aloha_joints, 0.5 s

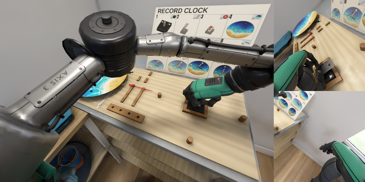R joints 3 67 72 124 88 -116 13, 327 -449 243, 0 0 -100, 100 0 0, 96, tips 15 -12 123, 21 106 124, 4 106 125, -13 107 122, -28 104 102. L joints 115 -5 -102 75 92 -115 161, 488 -42 37, 0 -1 -100, -10 -99 1, 10, tips 18 -29 107, 18 -63 109, 6 -45 63, -10 -42 56, -22 -42 51. Torso joints 150. Base. Head 23 32. Camera 191 34 369, 62 33 -71, 38 -92 -10
[2.008, -0.082, -1.787, 1.317, 1.607, -2.002, 2.802, 0.11, 0.018, -0.029, 0.107, 0.018, -0.063, 0.109, 0.006, -0.045, 0.063, -0.010, -0.042, 0.056, -0.022, -0.042, 0.051, 0.057, 1.169, 1.254, 2.158, 1.544, -2.024, 0.225, 1.00, 0.015, -0.012, 0.123, 0.021, 0.106, 0.124, 0.004, 0.106, 0.125, -0.013, 0.107, 0.122, -0.028, 0.104, 0.102, 0.150, 0.000, 0.000, 0.000, 0.399, 0.559]

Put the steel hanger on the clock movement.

[2.005, -0.085, -1.788, 1.308, 1.604, -2.001, 2.795, 0.00, 0.018, -0.039, 0.103, 0.019, -0.053, 0.104, 0.007, -0.045, 0.063, -0.010, -0.041, 0.057, -0.021, -0.041, 0.051, 0.057, 1.169, 1.254, 2.158, 1.545, -2.024, 0.225, 1.00, 0.015, -0.012, 0.123, 0.021, 0.106, 0.124, 0.004, 0.106, 0.125, -0.013, 0.107, 0.122, -0.028, 0.104, 0.102, 0.150, 0.000, 0.000, 0.000, 0.398, 0.559]
